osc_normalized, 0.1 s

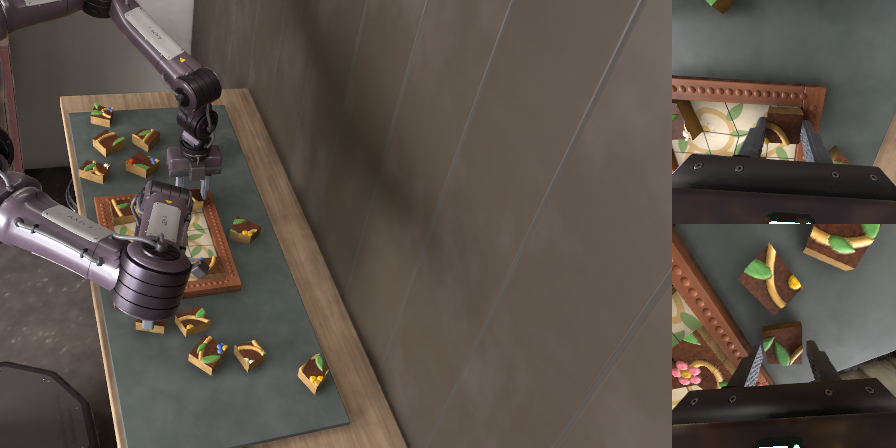R 347 -190 48, 0 0 -100, -41 -91 0, 56. L 505 105 62, 0 0 -100, 100 -8 0, 42. Base. Camera 96 -1156 1245, 40 63 -67, 91 -38 18

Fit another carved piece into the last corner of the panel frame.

[0.000, 0.001, -0.015, 0.000, 0.000, 0.000, -0.02, 0.003, 0.001, -0.020, 0.000, 0.000, 0.000, 0.41, 0.000, 0.000, 0.000]
